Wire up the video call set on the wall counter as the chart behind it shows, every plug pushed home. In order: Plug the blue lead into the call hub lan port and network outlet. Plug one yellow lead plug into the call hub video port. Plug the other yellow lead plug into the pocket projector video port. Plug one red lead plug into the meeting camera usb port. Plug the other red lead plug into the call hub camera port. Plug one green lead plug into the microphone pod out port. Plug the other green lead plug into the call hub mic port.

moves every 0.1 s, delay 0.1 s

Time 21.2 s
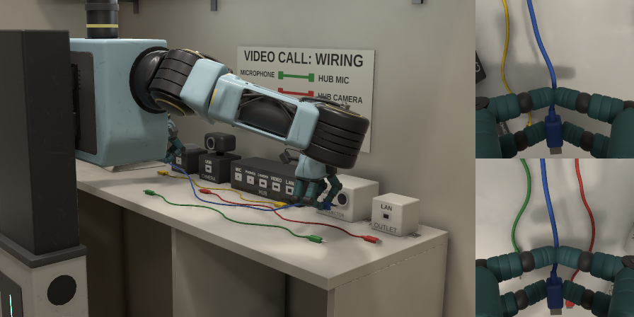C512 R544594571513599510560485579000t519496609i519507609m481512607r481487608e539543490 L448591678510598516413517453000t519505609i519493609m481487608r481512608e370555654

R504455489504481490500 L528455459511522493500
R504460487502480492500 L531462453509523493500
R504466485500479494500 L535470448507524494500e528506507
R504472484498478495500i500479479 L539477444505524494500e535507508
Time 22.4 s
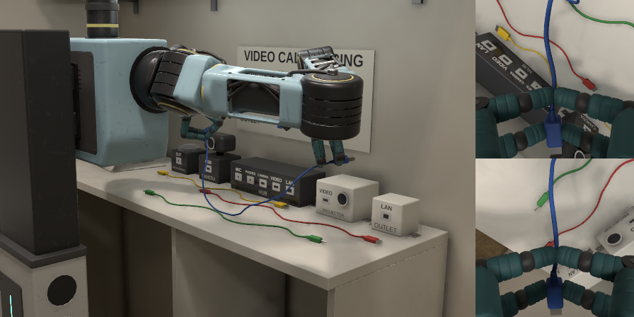C512 R548571555516598512492489599000t519496609i519507609m481512607r481487608e534530474 L485570628540591513410535526000t519505609i519493609m481487608r481512608e404554660

R503489482493478499500 L532492440502525498500e553491491
R505493484494478499500 L532499445502525501500e551493487
R507502488494478500500 L532509455501524505500
R510512491494478502500 L532519466502523508500
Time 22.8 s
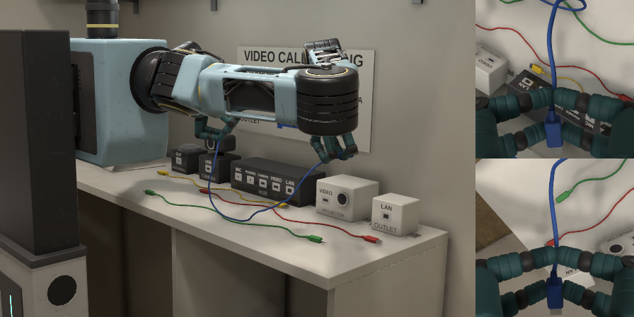C512 R550570551515598510471495596000t519496609i519507609m481512607r481487608e532528471 L494570613541591506418533547000t519505609i519493609m481487608r481512608e421551657

R513526497493479503500 L530529479501522512500
R517536502493480505500 L528536489502520515500
R519547507494482506500 L526542497502518517500
R521552511495484506500 L525545501502517519500
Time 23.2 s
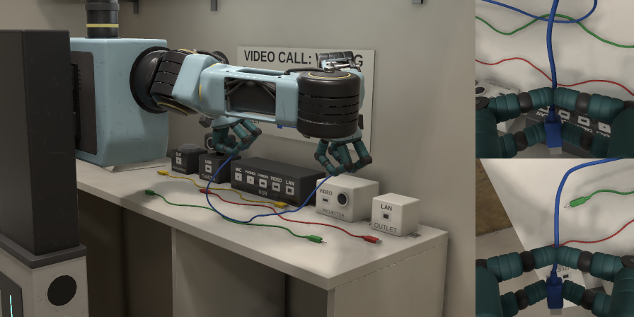C512 R556582551507600505449500586000t519496609i519507609m481512607r481487608e534531473 L504582608525597500428518566000t519505609i519493609m481487608r481512608e431552652

R521555513496486506500 L524546504502516519500
R521553515496488505500 L524547505502516519500
R521547516497491504500 L525546509502513516500
R520541517498494502500 L526543513501511512500
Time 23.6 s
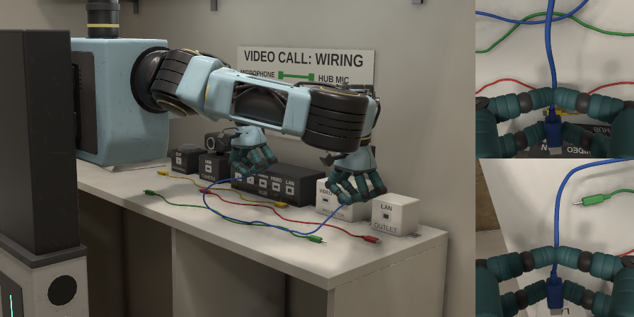C512 R563598556500600501439500579000t519496609i519507609m481512607r481487608e537538482 L512596610505600499437503578000t519505609i519493609m481487608r481512608e440552645

R518532516 L523535516501507507500
R514524514 L519526515
R509514510500499499500 L512516511
hold
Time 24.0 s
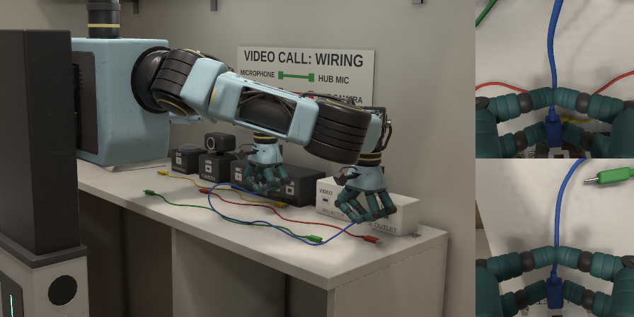C512 R567605560499600500437500578000t519496609i519507609m481512607r481487608e539542489 L517604614500600500441500581000t519505609i519494609m481487608r481512608e445552640

R501502502
hold
hold
hold
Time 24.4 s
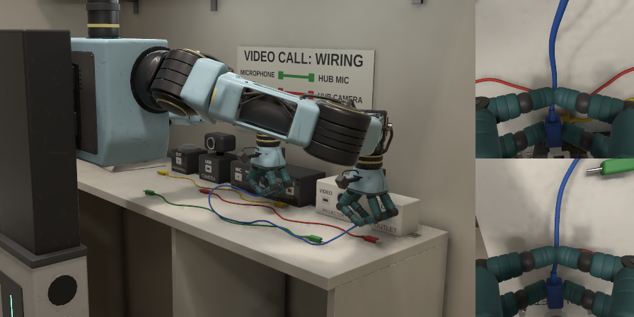C512 R568606560500600500437500577000t519496609i519507609m481512607r481487608e539543489 L518605614500600500441500581000t519505609i519494609m481487608r481512608e445552640

hold
hold
R498499501 L498500500
R498498501 L498500501
hold
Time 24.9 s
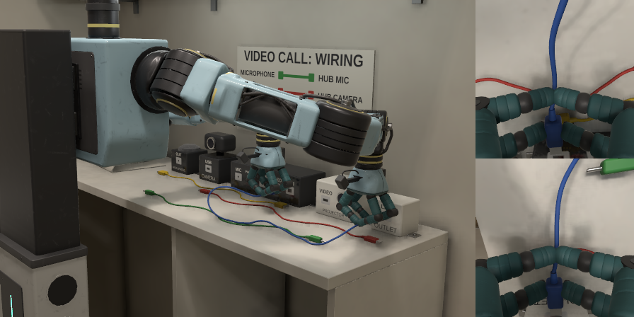C512 R568606560500600500437500577000t519496609i519507609m481512607r481487608e539543489 L518605615500600500441500581000t519505609i519494609m481487608r481512608e445552640

hold
hold
hold
R503500503 L503501503
R506500505500501501500 L507502507500499501500
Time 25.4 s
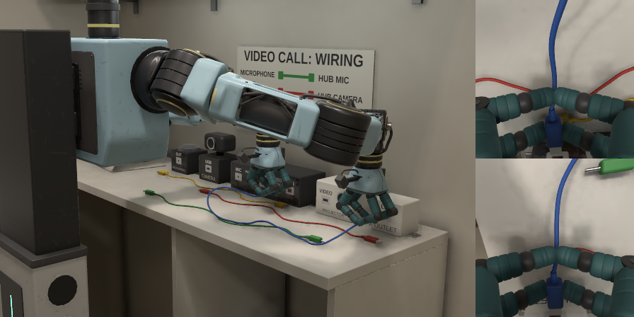C512 R568606561500600500437500577000t519496609i519507609m481512607r481487608e539543490 L518605615500600500441500581000t519505609i519494609m481487608r481512608e445552640

R508501507e504500512 L511504510
R508501506 L513504511501499501500
R506502506 L511504510
R505501504 L508503508
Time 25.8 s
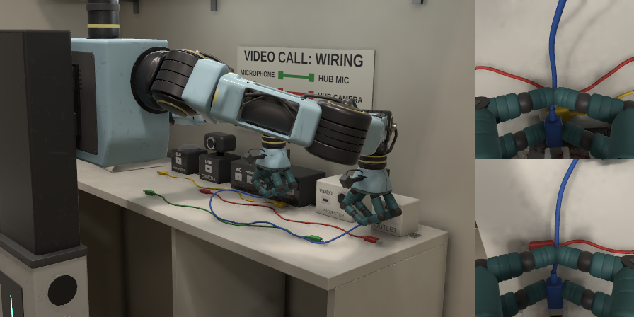C512 R571606563499600500437499578000t519496609i519507609m481512607r481487608e540543493 L522606618499600500440499580000t519505609i519494609m481487608r481512608e448551637

R503501504 L505502505
R502501503 L503502504
R502500503 L503501504
R502500503 L503500504
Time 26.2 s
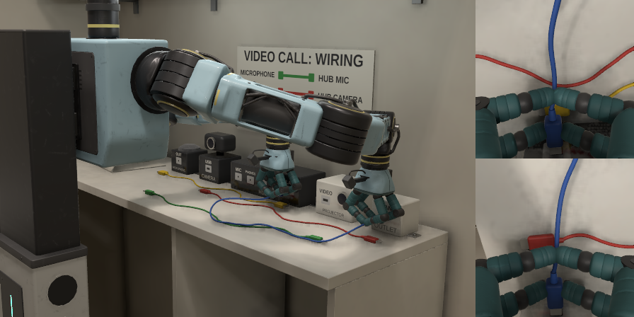C512 R572607564499600500437499578000t519496609i519507609m481512607r481487608e540543494 L524607620499600501440499580000t519505609i519494609m481487608r481512608e449550636

R502499503
hold
L501500502
hold
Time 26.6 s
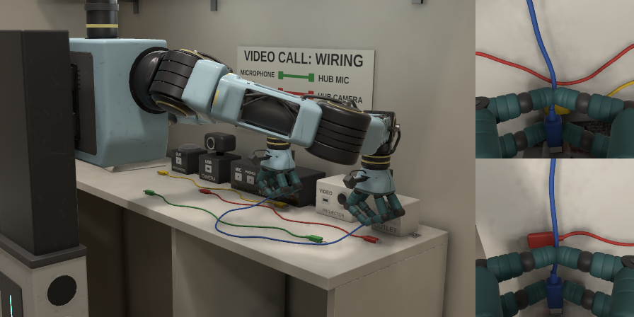C512 R572607564499600500437499578000t519496609i519507609m481512607r481487608e541544495 L524607620499600501440499580000t519505609i519494609m481487608r481512608e450550635

hold
R503499504 L503500504
R506499506 L506499507
R509499509 L509499509
R510499509 L510499510
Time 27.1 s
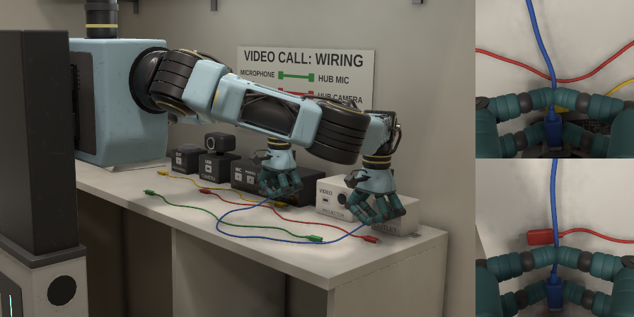C512 R573607565499600500437499578000t519496609i519507609m481512607r481487608e541544497 L525607621499600501440499580000t519505609i519494609m481487608r481512608e451549634

R509500509 L509500509
hold
hold
R505499505 L505500506
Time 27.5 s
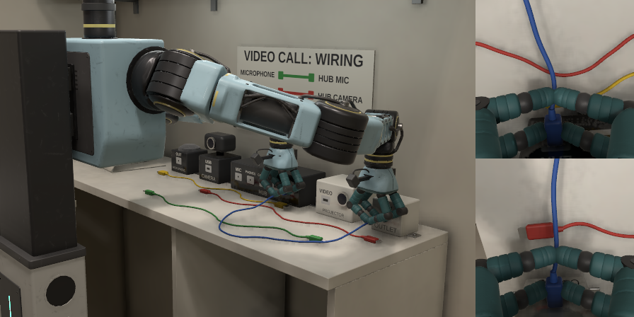C512 R574606566499600500437499578000t519496609i519507609m481512607r481487608e541544499 L526607622499600501440499580000t519505609i519494609m481487608r481512608e452549633

R503499504 L504500504
R501499502 L502500503
R500500501 L500501501
R498500500 L499501500
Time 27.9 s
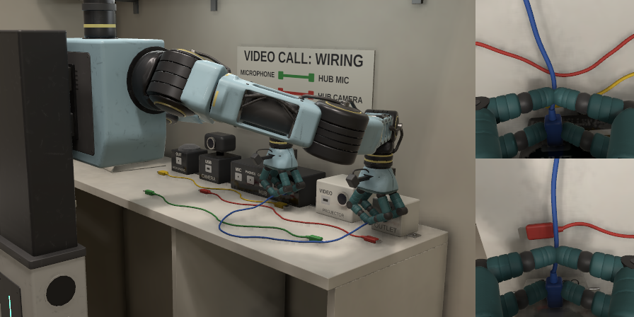C512 R574606566500600500437499578000t519496609i519507609m481512607r481487608e541544498 L526607622500600501440499580000t519505609i519494609m481487608r481512608e451549634

hold
hold
R499499500 L499500501
hold
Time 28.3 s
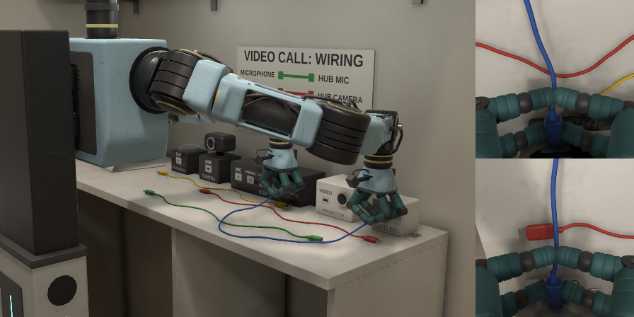C512 R574607566499600500437499578000t519496609i519507609m481512607r481487608e541544497 L526607621499600501440499580000t519505609i519494609m481487608r481512608e451549634

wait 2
Ri500480480m500482484 Lt500486486i500521479
Rt500508491i500486487m500487489r500514488 Lt500492491i500514486m500515488r500486488
Rt500495497i500501496m500498497r500503496 Lt500505497i500499496m500503497r500498497
Rt500488499i500512500m500507501r500494500 Lt500514500i500487500m500494501r500507501
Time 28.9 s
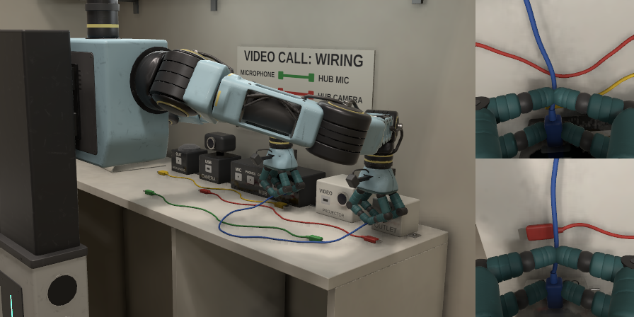C512 R574606565499600500437499578000t519494608i519507608m481513607r481486608e541544497 L526607621499600501440499580000t519507608i519494608m481486608r481513608e451549635

Rt500486501i500515501m500508502r500493501 Lt500514501i500484501m500492501r500508501
Rt500488502m500508502r500492501 Lt500511502m500492502r500508502
Rt500494501i500506501m500505501r500496501 Lt500504500i500494500m500496501r500504501
Rm500501500 Lt500501500
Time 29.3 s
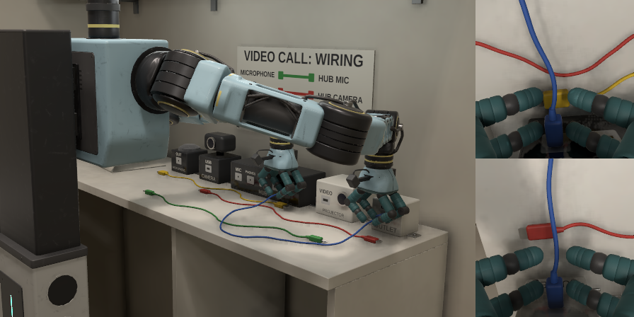C512 R574607566499600500437499578025t519480609i519521609m481521609r481479609e541544497 L526607622499600501440499580025t519521609i519479609m481479609r481521609e451549634

R498498500 L497498499
R496492498r500501500 L496490498m500501500
R494485498500501500500t500495501i500505501m500505501r500495501 L493481497500499499500t500505501i500495501m500495501r500505501
R488479499501503499500 L484472499500496497500t500517511i500482513m500482512r500518512
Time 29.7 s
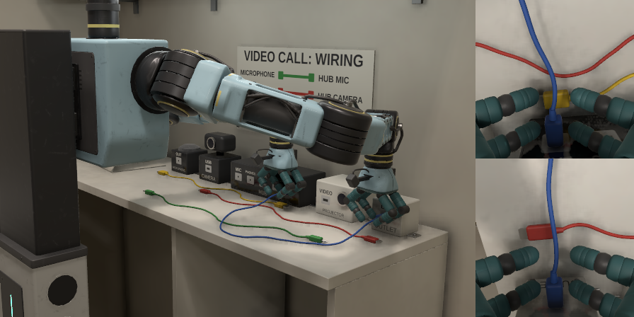C512 R574605565499600500437499578027t519478609i519522609m481522609r481478609e541543496 L525605621499600501440499580027t519522609i519478609m481478609r481522609e450549635

R482477502503505498500 L475469504500491495500t500524520i500473522m500473522r500527522
R475478507506507498500 L466472511500486492500t500524518m500477518r500523518e464502538
R469481511508509497500 L460478517501483489500
R465485516509512497500 L457483520501480488500t500508503i500491503m500491503r500509503
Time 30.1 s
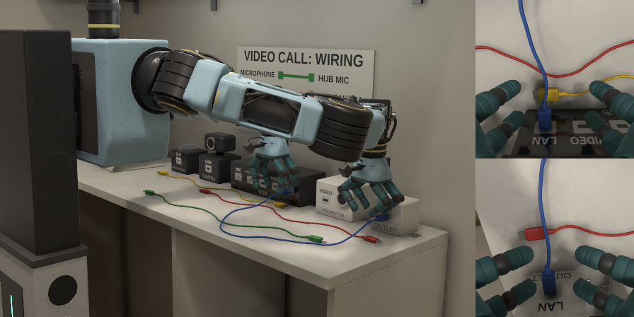C512 R567598567502600505443497582035t519474610i519525610m481526610r481474610e540541492 L517596623507600502431503572081t519549630i519452630m481452630r481548630e441549646

R462489519511513496500 L456486522501479487500
R461492521511515496500 L456487523500479487500
R460494522512515496500 L456487523500479487500
R460494523512515496500 L456487523501479487500
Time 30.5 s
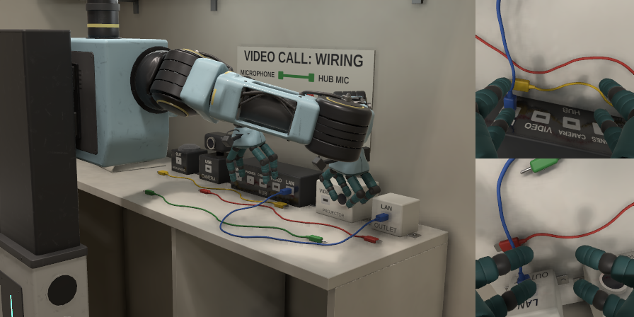C512 R557596572507599514454491588035t519474610i519525610m481526610r481474610e539542489 L506592629519598506419513557089t519553631i519447631m481447631r481553631e423552656

R460494523512515496500 L456487523501478487500
R459495524512515497500 L456488524500478488500
R459494525512515497500 L456490526500477490500
R459495527512516499500e502511517 L457492528499476493500
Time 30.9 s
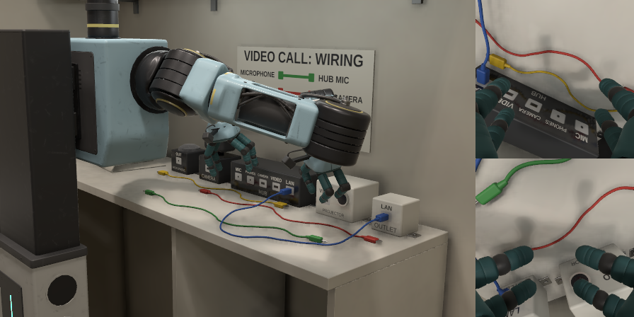C512 R544594581516595526470480593035t519474610i519525610m481526610r481474610e539544490 L491588638532594513410526535090t519553631i519447631m481447631r481553631e405552661

R459495528511516500500 L459495531498476496500
R459495531510517502500 L461498533496476499500
R459495532509517504500 L463501535494476502500
R459495534508517506500 L467503535493476505500
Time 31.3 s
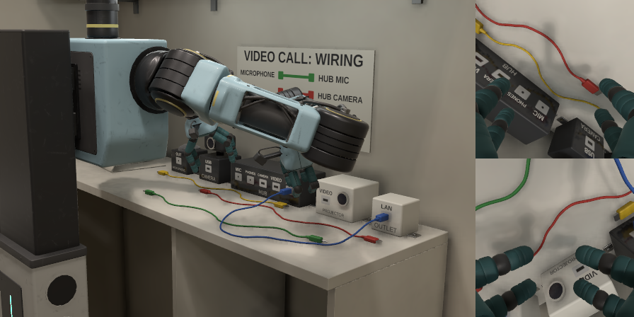C512 R533593589520593532485470594035t519474610i519525610m481526610r481474610e540549498 L481587646532593518405530513090t519553631i519447631m481447631r481553631e391550662

R460495535507517507500 L469505535492477508500
R462496536506516508500 L471506535491478509500
R463496536505516510500 L472507536491478510500
R464496536505516511500 L472507536491479510500
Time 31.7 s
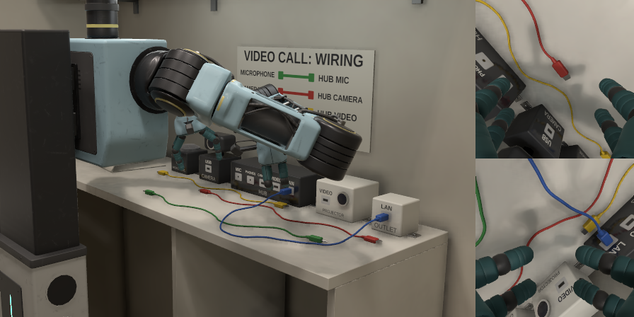C512 R519591601519592535507463593035t519474610i519525610m481526610r481474610e538555513 L470589659519597515404521484090t519553631i519447631m481447631r481553631e385547662

R465496535505516511500 L473507535491479510500e490491501
R465496535505515511500 L473507535491479509500
R466496535505515511500 L473507535491478509500
R467496534505514511500e484508538 L473507535491478509500
